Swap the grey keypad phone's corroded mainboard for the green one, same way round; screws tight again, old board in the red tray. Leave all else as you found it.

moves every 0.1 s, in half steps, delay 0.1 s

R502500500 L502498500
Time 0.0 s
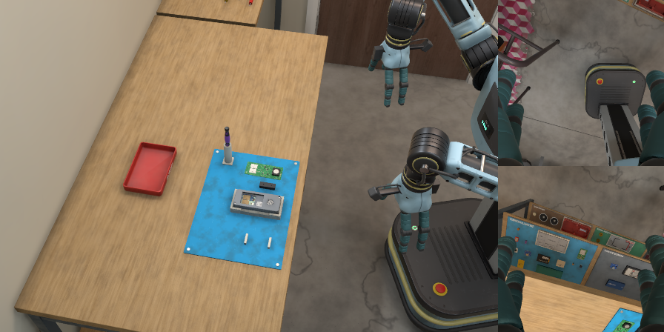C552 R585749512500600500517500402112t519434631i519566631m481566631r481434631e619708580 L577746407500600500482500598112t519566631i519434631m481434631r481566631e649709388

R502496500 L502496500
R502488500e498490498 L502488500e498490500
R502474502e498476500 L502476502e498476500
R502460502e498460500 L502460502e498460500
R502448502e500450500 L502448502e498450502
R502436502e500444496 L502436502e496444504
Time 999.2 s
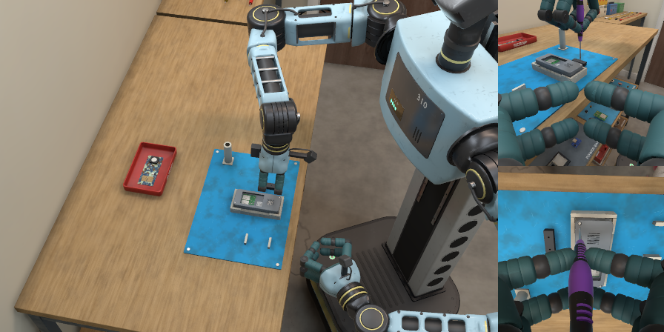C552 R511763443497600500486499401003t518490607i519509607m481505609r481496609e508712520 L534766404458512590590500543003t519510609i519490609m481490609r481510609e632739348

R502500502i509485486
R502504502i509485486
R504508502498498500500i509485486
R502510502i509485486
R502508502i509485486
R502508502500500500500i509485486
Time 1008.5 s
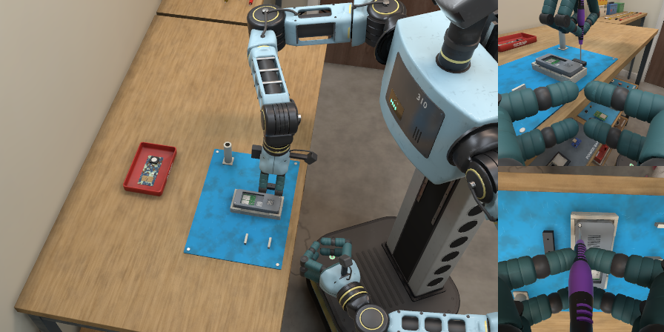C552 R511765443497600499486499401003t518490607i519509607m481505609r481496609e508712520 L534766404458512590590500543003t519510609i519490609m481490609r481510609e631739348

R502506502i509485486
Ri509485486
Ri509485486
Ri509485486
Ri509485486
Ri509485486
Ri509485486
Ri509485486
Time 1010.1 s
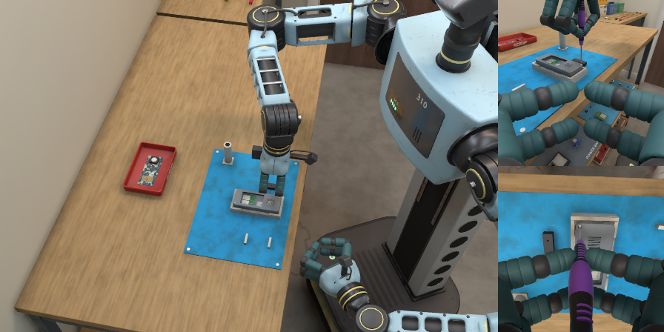C552 R512765443497600499486499401003t518490607i519509607m481505609r481496609e508713520 L534766404458512590590500543003t519510609i519490609m481490609r481510609e631739348

R500504502500500500500i509485486
R500502502i509485486
Ri509485486
Ri509485486
Ri509485486
R500502504500504500500i509485486
R503502508500540500500i509485486
R505504516500588500500i509485486
R512504521500628500500i509485486
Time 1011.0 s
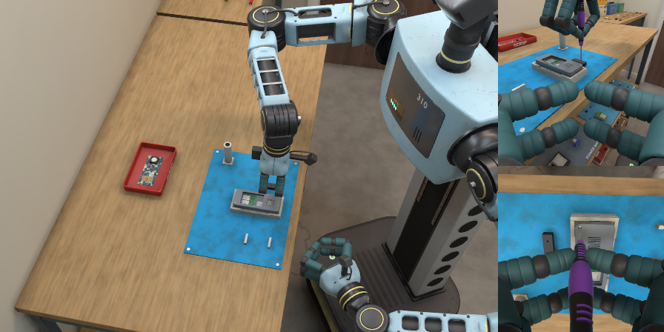C552 R512766443497600499477499403003t518490607i519509607m481505609r481496609e508713521 L535766404458512590590500543003t519510609i519490609m481490609r481510609e631739348

R516504523500648500500i509485486
R520504518500656500500i509485486
R522504516502658500500i509485486
R523504510502658500500i509485486
R525504506502660500500i509485486
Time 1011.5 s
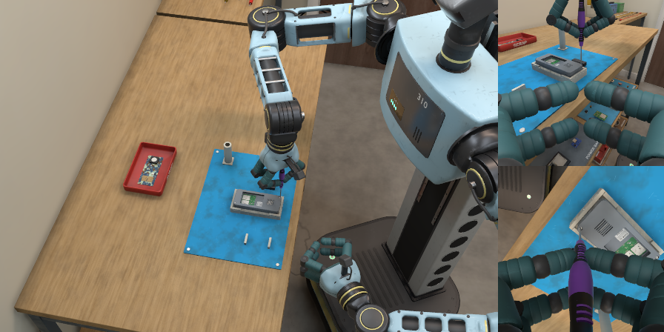C552 R515766447498600502405499468003t518490607i519509607m481505609r481496609e509715522 L535766404458512590590500543003t519510609i519490609m481490609r481510609e631739349

R524504500502660500500i509485486
R524504496502660500500i509485486
R521504490502658500500i509485486
R519504486502658500500i509485486
R515504483502658500500i509485486
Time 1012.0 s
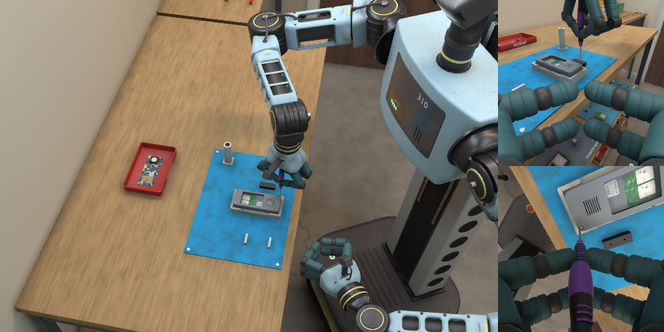C552 R519766446501600502428500570003t518490607i519509607m481505609r481496609e509718520 L535766404458512590590500543003t519510609i519490609m481490609r481510609e631739348

R510504481502660500500i509485486
R504504480502660500500i509485486
R498506478500660500500i509485486
R494506480500660500500i509485486
R490504481500660500500i509485486
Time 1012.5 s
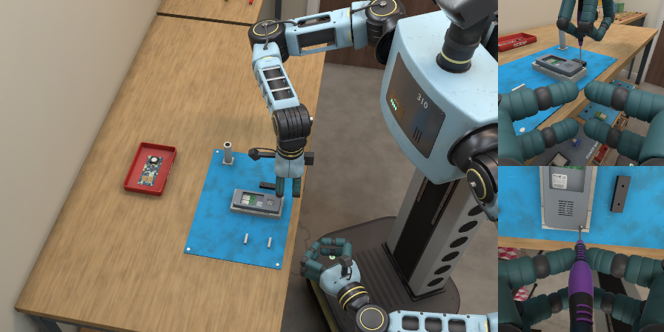C552 R521766441503600500529499596003t518490607i519509607m481505609r481496609e510721516 L535766404458512590590500543003t519510609i519490609m481490609r481510609e631739348

R485504485500660500500i509485486
R481504488500658498500i509485486
R477504494500658500500i509485486
R478504498500658500500i509485486
R476506504500660500500i509485486
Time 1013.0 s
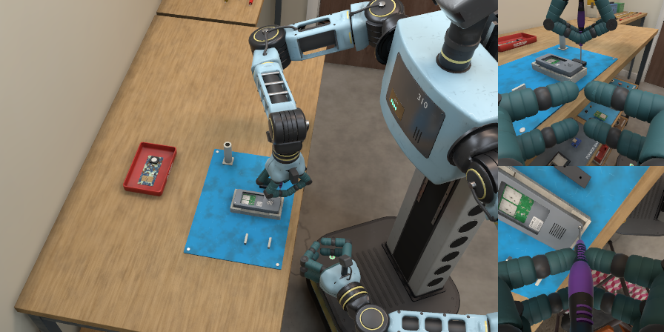C552 R517766438501600498598499518003t518490607i519509607m481505609r481496609e510724515 L535766404458512590590500543003t519510609i519490609m481490609r481510609e631739348

R477506508500660500500i509485486e501504508
R479504514498660500500i509485486e501504510
R481504518498656500500i509485486e501506514
R487504515498620500500i509485486
R493506511500572500500i509485486
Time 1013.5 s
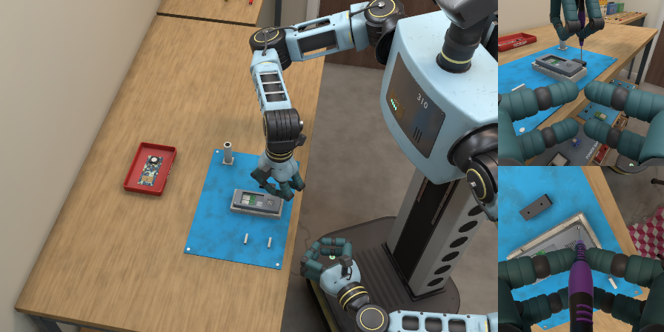C552 R513766440499600497562499421003t518490607i519509607m481505609r481496609e511725516 L535766404458512590590500543003t519510609i519490609m481490609r481510609e631739348

R497506506i509485486
Ri509485486
Ri509485486
Ri509485486
Ri509485486
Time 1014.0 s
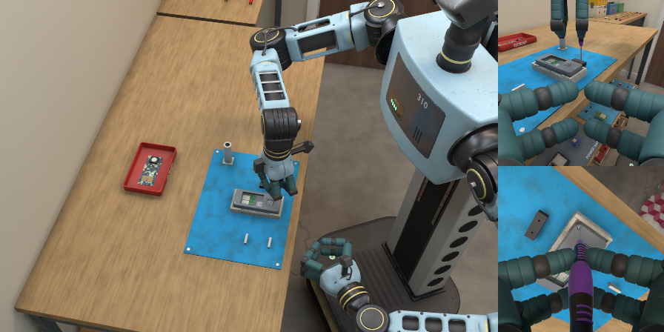C552 R512766440499600498544499410003t518490607i519509607m481505609r481496609e511726517 L535766404458512590590500543003t519510609i519490609m481490609r481510609e631739348

Ri509485486
R500504502i509485486
R500496502i509485486
R500490502i509485486
R502490502498488502500i509485486
R504490500498468502500i509485486
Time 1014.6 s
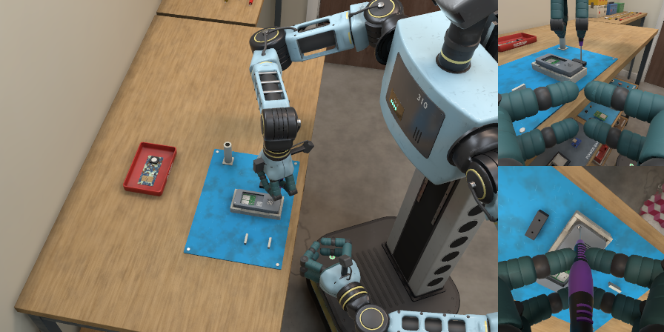C552 R512765440499600498544499410003t518490607i519509607m481505609r481496609e511725516 L534766404458512590590500543003t519510609i519490609m481490609r481510609e631739348

R510494495498428500500i509485486
R513494491500392500500i509485486
R517496488500364500500i509485486
R521496490500352500500i509485486
R524496496500348500500i509485486
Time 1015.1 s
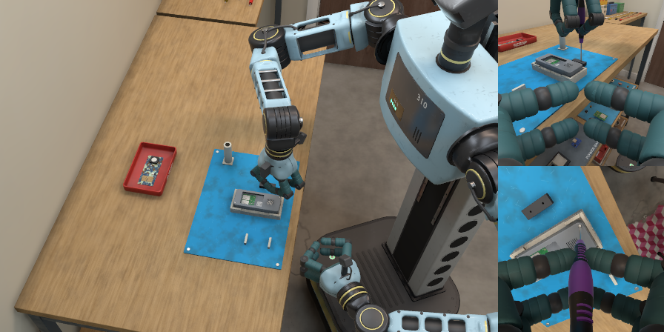C552 R514764439500600497587499451003t518490607i519509607m481505609r481496609e510723515 L534766404458512590590500543003t519510609i519490609m481490609r481510609e631739348

R524496500500346500500i509485486
R525496506500346500500i509485486
R523496510498346500500i509485486
R522496516498346500500i509485486
R518496520500346500500i509485486
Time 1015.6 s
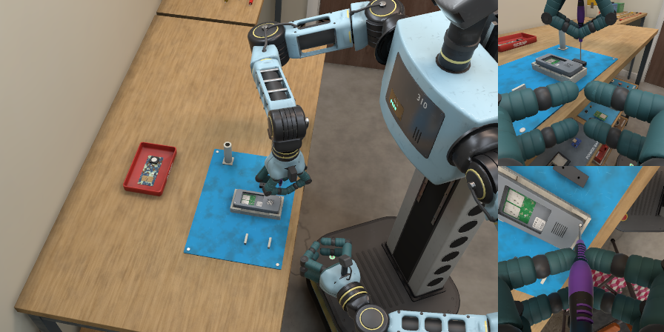C552 R519763439502600498585499553003t518490607i519509607m481505609r481496609e509720515 L534766404458512590590500543003t519510609i519490609m481490609r481510609e631739348

R514496523500346500500i509485486
R508498525500346500500i509485486
R504500526500346498500i509485486
R500500526500346498500i509485486
R494498525500346500500i509485486
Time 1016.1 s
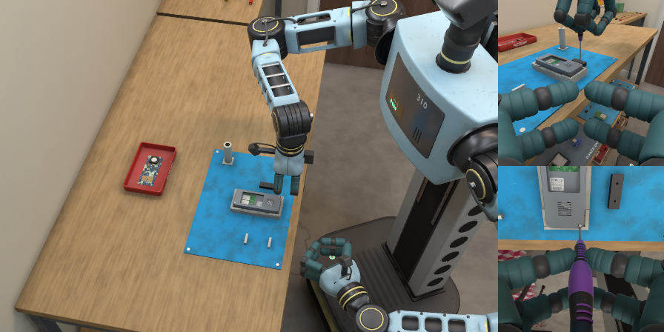C552 R521763443503600501494499600003t518490607i519509607m481505609r481496609e509717518 L534766404458512590590500543003t519510609i519490609m481490609r481510609e631739348

R488498523500346500500i509485486
R484498520500346500500i509485486
R481500518500346500500i509485486
R479498512500346500500i509485486
R479498508500346500500i509485486
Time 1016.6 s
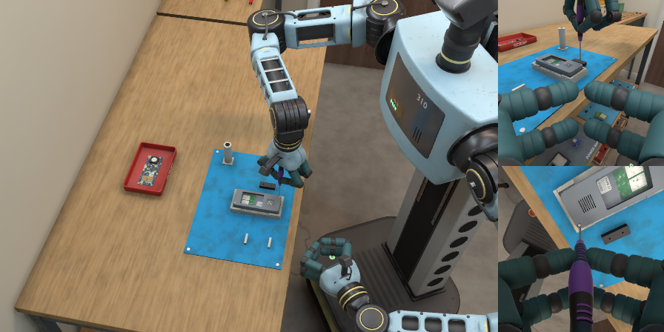C552 R518763447500600503410499543003t518490607i519509607m481505609r481496609e508715521 L534766404458512590590500543003t519510609i519490609m481490609r481510609e631739348

R478498502500346500500i509485486
R478500498500346500500i509485486
R477500492498346500500i509485486
R481500488498344500500i509485486
R484498483500344500500i509485486
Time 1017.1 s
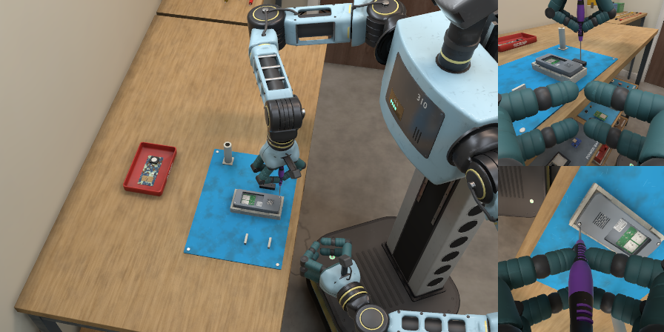C552 R513763446498600502419499441003t518490607i519509607m481505609r481496609e508713522 L534766404458512590590500543003t519510609i519490609m481490609r481510609e631739348

R490498483500352500500i509485486
R495498486500394500500i509485486
R499500492500440500500i509485486
Ri509485486
Ri509485486
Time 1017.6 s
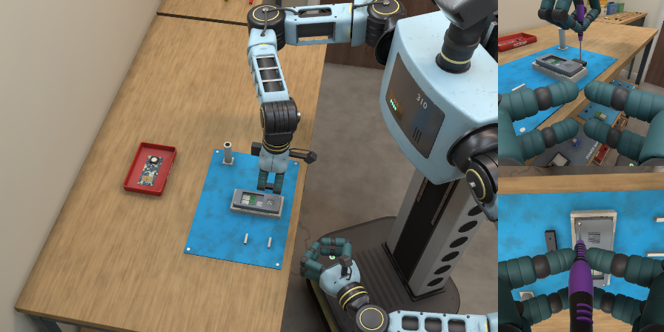C552 R511763443497600500484499401003t518490607i519509607m481505609r481496609e508712520 L534766404458512590590500543003t519510609i519490609m481490609r481510609e631739348

Ri509485486
R500498504498500500500i509485486
Ri509485486
Ri509485486
Ri509485486
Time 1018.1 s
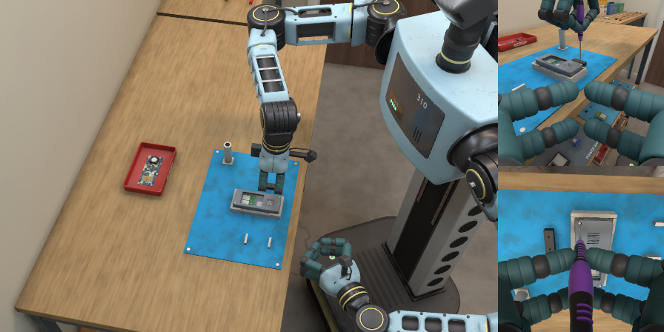C552 R511763443497600499486499401003t518490607i519509607m481505609r481496609e508712520 L534766404458512590590500543003t519510609i519490609m481490609r481510609e631739348

R502502502i509485486
R504506502i509485486
R504510502i509485486
R502510502i509485486
R502508502i509485486
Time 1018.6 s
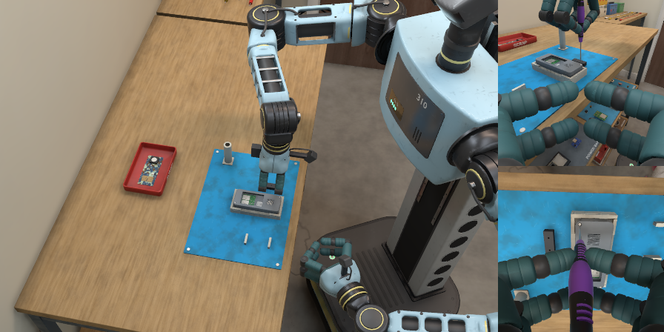C552 R511764443497600499486499401003t518490607i519509607m481505609r481496609e508712520 L534766404458512590590500543003t519510609i519490609m481490609r481510609e631739348

R502506502i509485486
R502506502i509485486
R502506502i509485486
Ri509485486
Ri509485486
